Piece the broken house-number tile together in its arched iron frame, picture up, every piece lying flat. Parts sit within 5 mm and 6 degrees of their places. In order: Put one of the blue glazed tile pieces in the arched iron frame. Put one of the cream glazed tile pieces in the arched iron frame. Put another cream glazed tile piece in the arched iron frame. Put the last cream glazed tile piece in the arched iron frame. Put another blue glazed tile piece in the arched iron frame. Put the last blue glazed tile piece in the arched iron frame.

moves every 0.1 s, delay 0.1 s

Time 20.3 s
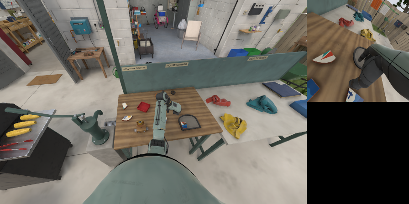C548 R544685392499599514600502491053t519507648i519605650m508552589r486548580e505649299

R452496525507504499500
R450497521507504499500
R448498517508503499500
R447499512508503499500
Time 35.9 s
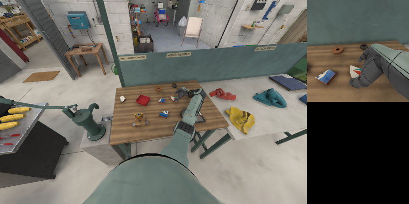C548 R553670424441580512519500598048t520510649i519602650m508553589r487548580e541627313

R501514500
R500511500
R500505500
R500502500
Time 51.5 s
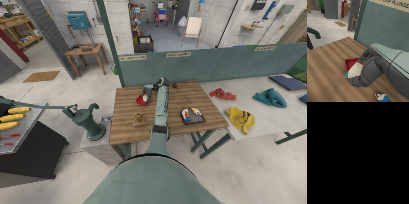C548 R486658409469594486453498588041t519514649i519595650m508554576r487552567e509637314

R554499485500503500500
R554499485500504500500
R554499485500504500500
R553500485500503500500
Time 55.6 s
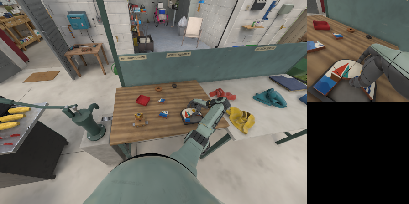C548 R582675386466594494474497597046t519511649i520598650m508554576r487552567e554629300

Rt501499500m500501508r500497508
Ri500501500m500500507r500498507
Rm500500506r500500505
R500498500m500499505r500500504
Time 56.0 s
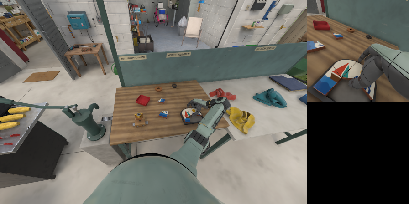C548 R582675386466594494474497597052t520508649i520604650m508554584r487548576e554629300

R500491500
R498483501500501500500
R491475506500503502500m500500501
R481470511499505504500
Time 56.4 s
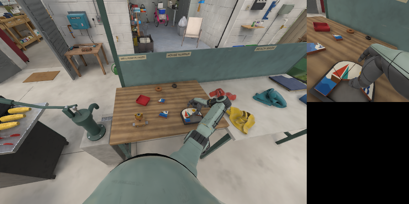C548 R581671386466594494475497597051t520508649i520604650m508553589r487548580e554629300

R470474517498508506500
R462483521498510507500
R458489523498511508500
R457493524499512509500
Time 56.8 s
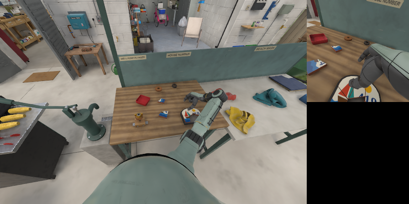C548 R569660393458591496486498599051t520508649i520604650m508553589r487548580e548632302

R457497524499512510500
R457501523500512510500
R456503523501512509500
R456505523501512509500
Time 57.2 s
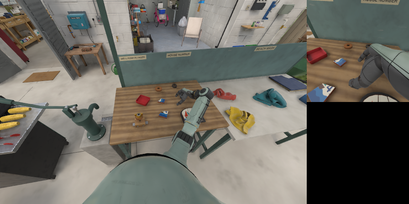C548 R550658404446584503505499600051t520508649i520604650m508553589r487548580e538637303

R457509523501511509500
R459513521501511508500
R466516518501510507500
R474519514502508505500
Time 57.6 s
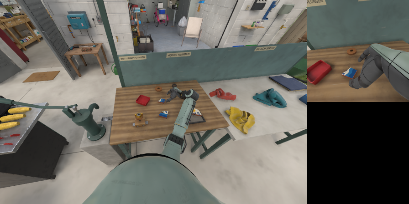C548 R531662414437576514522500598051t520508649i520604650m508553589r487548580e527643301

R485518508501505503500
R493514503
R499508501
R500503500501500500500
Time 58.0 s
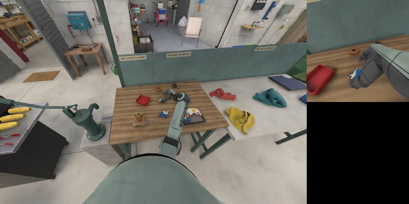C548 R523668419434573520529501596051t520508649i520604650m508553589r487548580e523646299

hold
R500500499
R500501499t500502500i500499500
R501507500t500505500i500496500
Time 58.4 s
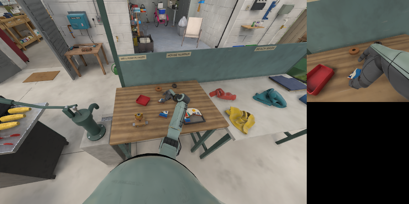C548 R522669419434573520529500596051t520508649i520604650m508553589r487548580e522646299

R501513500t500505500
R500515500t500505500i500496500
R499514500t500502500i500499500
R500509500t500507500i500494500m500500498r500500498
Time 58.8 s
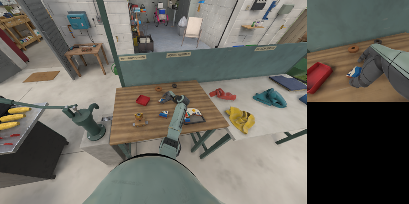C548 R523674419434573520529500596045t520513649i520601650m508553589r487548580e522647298

R500506500t500501500i500498500m499500500r500500501
Rt500505500i500494500m500500499r500500499
Rt500497500i500501500m500500501r500500501
hold
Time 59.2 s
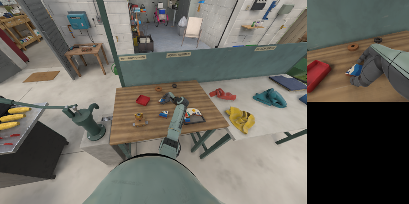C548 R523677419434573520529500596039t520517649i520597650m508553589r487548579e522647298

hold
Rt500504500i500495500
Ri500495500
Rt500505500i500495500
Rt500504500i500495500
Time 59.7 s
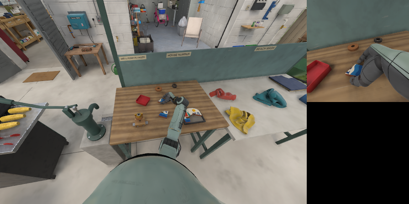C548 R523677419434573520529500596036t520518649i520594650m508553589r487548580e522647298

Rt500504500i500495500
Rt500504500i500494500
Rt500504500i500494500
Rt500504500i500494500
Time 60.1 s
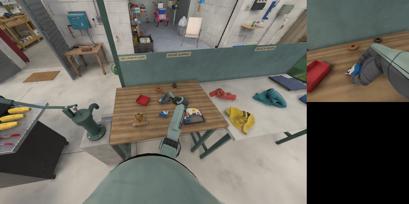C548 R523677419434573520529500596029t520522649i520588650m508553589r487548580e522647298

Rt500504499i500494499r500500499
Rt501510498i501490497m500500496r500500497
Rt501516497i502485496r500500496
Rm500500496
R500495500t501516497i502485497m500500496r500500497
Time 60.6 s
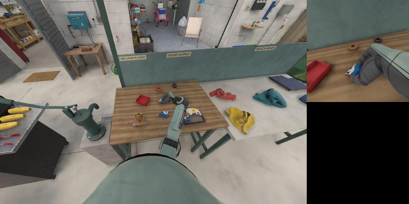C548 R523677419434573520529500596027t519523648i520585650m508553586r487548577e522647298

R500488500m500500496r500500497
R505479496500502500500m500500496r500500497
R513471490500505500500m500500496r500501497
R523471482500509500500m500500496r500501497
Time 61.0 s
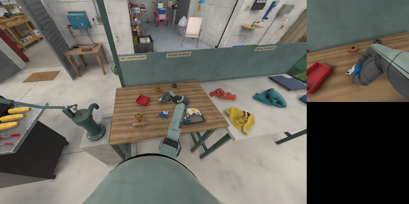C548 R523672418435573521531500595026t519524648i520585650m508553582r487548573e522647298

R532477476501513500500
R538484472501515500500m500501497r500501497
R539488470501516500500
R540492470500516500500
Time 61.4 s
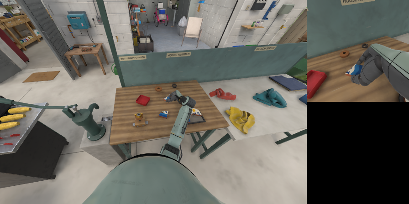C548 R537661409440573534548498588026t519524648i520585650m508553577r487550570e523652289

R540495470500516499500r500502498
R541497470501516499500
R541498470501516499500
R540500470500516499500
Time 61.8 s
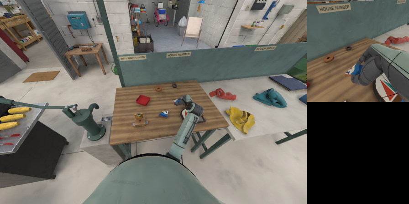C548 R555658397451572549568497573027t519524648i520585650m508554576r487552567e522657279

R540502470500517499500
R540504471500517499500
R540505471500517499500
R540507471500516499500
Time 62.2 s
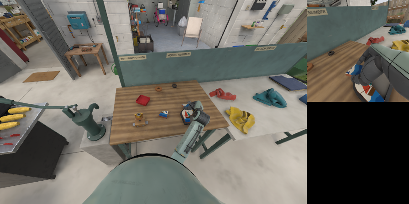C548 R573659384465572560584496554027t519524648i520585650m508554576r487552567e521660271

R539510472501516498500
R535514475500515498500
R528516479500512499500
R520517486500509499500
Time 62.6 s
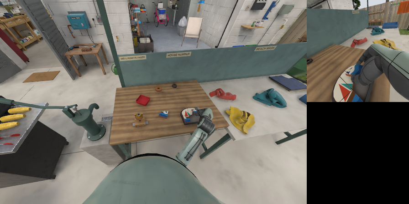C548 R590663372481572567594494533027t519524648i520585650m508554576r487552567e519661264

R511516492
R504510497500502500500
hold
R500501500
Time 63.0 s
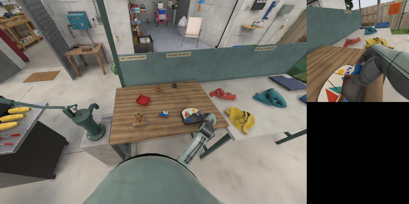C548 R597669368487572568597493525027t519524648i520585650m508554576r487552567e518662262

hold
hold
R500502500499501500500
R499504500
R499508500499501500500
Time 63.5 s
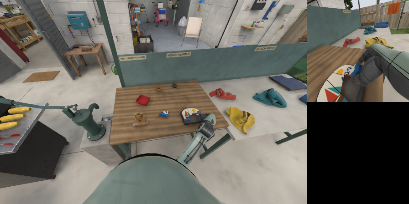C548 R597670368488572568597494524027t519524648i520585650m508554576r487552567e518662262

R499511500
R500510500
R501507500
R503504500
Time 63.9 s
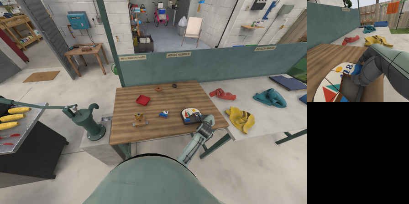C548 R597674368488573567597494523027t519524648i520585650m508554576r487552567e517663261

R505502499
R504500499
hold
hold
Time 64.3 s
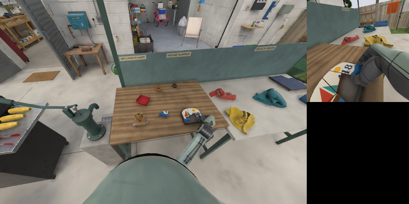C548 R598675368488573567597494523027t519524648i520585650m508554576r487552567e517662261

Rt501512498i501489498
Rt500504500i500496500
Rt500499500i500501500
hold
Rt500499500
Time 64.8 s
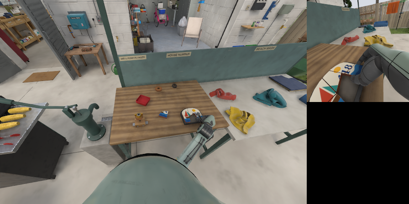C548 R598675368488573567597494523029t519522649i519587650m508554576r487552567e517662261

Rt500499500i500501500
Rt500497500i500503500
Rt500493500i500508500m500499504r500498504
Rt500491500i500511500m500498508r500497507
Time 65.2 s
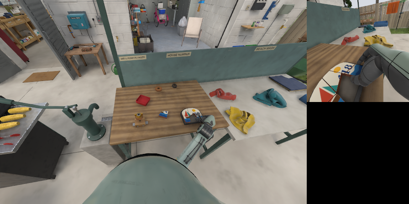C548 R598675368488573567597494523032t519520649i519589650m508554576r487552567e517662261

Rt500490500i500512500m500498509r500497509
Rt500490500i500511500m500500507r500498507
Rt500494500m500501506r500499505
Ri500503500r500500503
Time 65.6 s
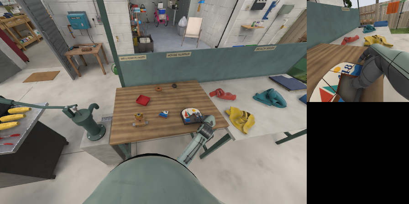C548 R598675368488573567597494523050t519508649i519604650m508552586r487548577e517662261

Rr500500502
hold
Rr500500501
R500498500
R500492500
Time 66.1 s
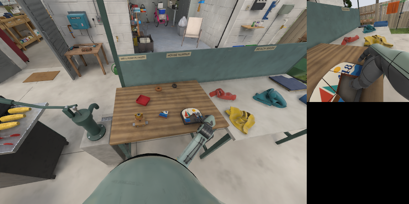C548 R598675368488573567597494523053t519507649i519605650m508553589r487548579e517662261

R499483500500499500500
R490474502500495500500
R480470504499491500500
R470475506498486500500
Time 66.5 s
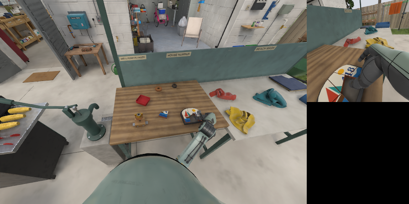C548 R595667368485573567596494528053t519507649i519605650m508553589r487548580e518662262

R464483507498483500500
R462489507498482500500
R461492508497482500500
R461494508497481501500
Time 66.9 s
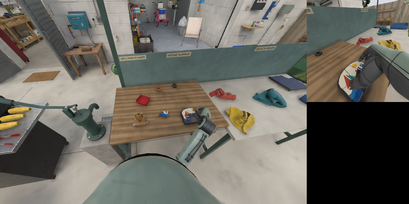C548 R579660371471576558586495550053t519507649i519605650m508553589r487548580e519662264

R461496508498481501500
R461498508498482500500
R461499508498482499500
R461500508498482500500
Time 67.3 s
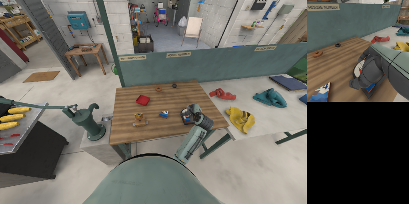C548 R561658374457578546570496572053t519507649i519605650m508553589r487548580e519661267

R461502508498482500500
R461504508498482499500
R461505508498482499500
R461507508498482499500
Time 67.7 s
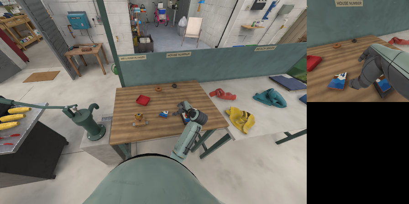C548 R544659376448580530548498588053t519507649i519605650m508553589r487548580e519660270

R462510508498483499500
R466514506499485499500
R472516505499488500500
R482516503499492500500
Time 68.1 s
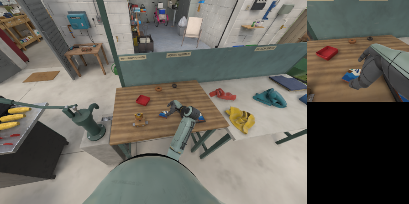C548 R526666379444582513523500597053t519507649i519605650m508553589r487548580e517659274

R492513502500496500500
R498508500
hold
R500500500
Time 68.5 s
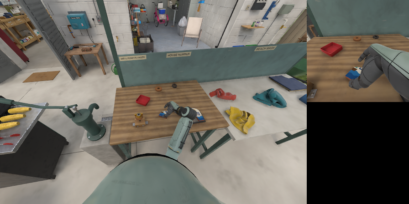C548 R524669379443582511520500598053t519507649i519605650m508553589r487548580e516660274

hold
R500501500
R500506500
R500512500
R500515500
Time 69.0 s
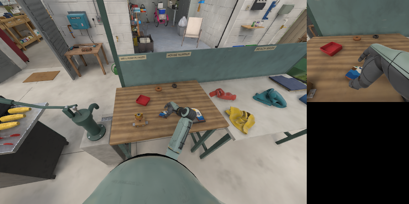C548 R524671379443582511520500598053t519507649i519605650m508553589r487548580e516660273

R500514500
R500510500
R500506500
hold
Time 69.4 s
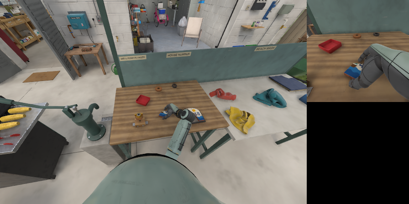C548 R524676379443582511520500598053t519507649i519605650m508553589r487548580e515660272

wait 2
Rt500504500i500497500
Rt500506500i500495500
Ri500495500
Rt500505500i500495500
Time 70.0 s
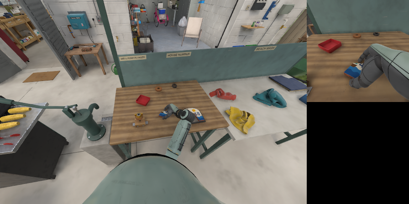C548 R524677379443582511520500598047t519511649i519602650m508553589r487548580e515661271

Rt500504500i500495500
Rt500504500i500495500
Rt500504500i500495500
Rt500504500i500495500
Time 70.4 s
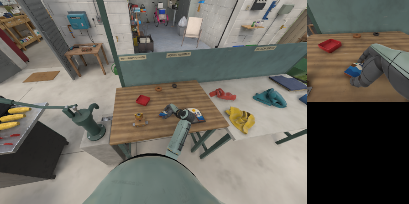C548 R524677379443582511520500598040t519515649i519596650m508553589r487548580e515661271

Rt501500500i500499500
Rt501506500i501494500m500500499r500500499
Rt501512499i502488499m500500496r500500496
Rt501516498i502485498
R500495500m500500496r500500496
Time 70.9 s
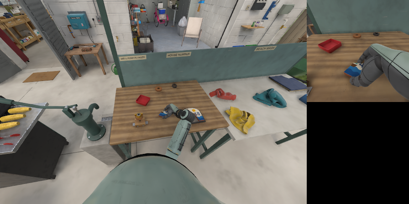C548 R524677379443582511520500598038t520516649i520594650m508553588r487548578e515661271

R500486500t500517498i501484498m500500496r500500497
R507475498500498500500m500500496r500500497
R519467495500495500500t501516498m500500496r500501497
R533467492500492500500m500500496r500501497
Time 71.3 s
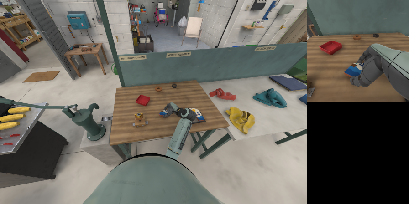C548 R525671379443582511519500598037t519517649i519593650m508553582r487548574e517660273

R544475489500489500500
R551483487500487500500m500500497r500501497
R553490486500486500500
R553495486500487500500m500501498r500501497
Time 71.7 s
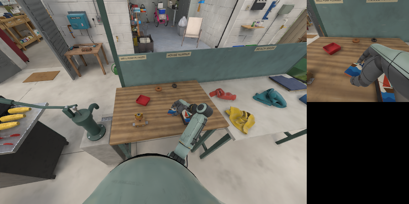C548 R543660374443582502504500600037t519517649i519593650m508553578r487550570e530653282

R553498486499487500500
R550502487499487500500m500501499r500502499
R546505488500488500500
R541509489500490499500
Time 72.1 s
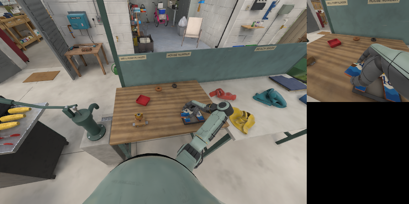C548 R566659367442581490483500599037t519517649i519593650m508554576r487551568e548642288

R536513491500492499500
R531516492500493499500
R521517494500495499500
R511515497500497499500
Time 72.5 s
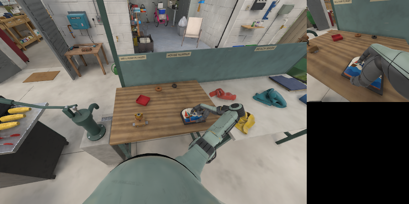C548 R582665363444581483470499595037t519517649i519593650m508554576r487552568e560630292

R503510499
hold
hold
hold
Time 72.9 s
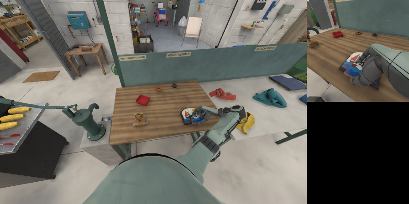C548 R585670362445581481467500595037t519517649i519593650m508554576r487552568e563627293

R500502500
R499505500499500500500
R499507499
R500507500
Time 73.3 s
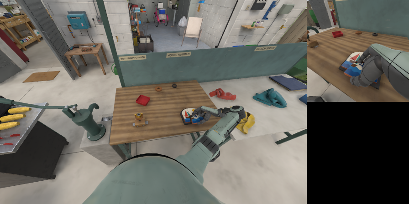C548 R585671362445581481467500595037t519517649i519593650m508554576r487552568e562627293

R500506500
R500504500
R500502500
hold
